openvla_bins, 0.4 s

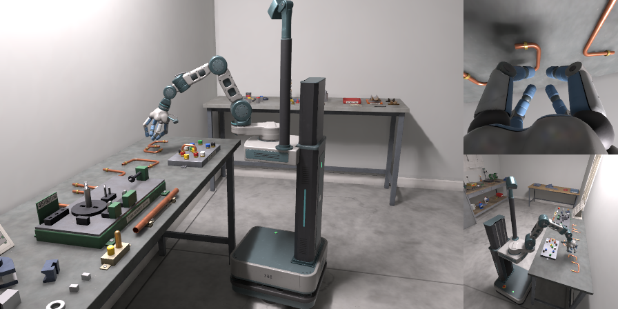R -433 -104 2100, -41 87 26, -84 -25 -48, 36, tips 0 -28 158, 27 0 158, 0 27 158, -27 0 158. Base. Camera 606, -2 -96 -29

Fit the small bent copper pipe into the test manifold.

126 136 132 126 134 130 57 128 128 128 128 128 128 128 128 128 128 128 128 128 128 128
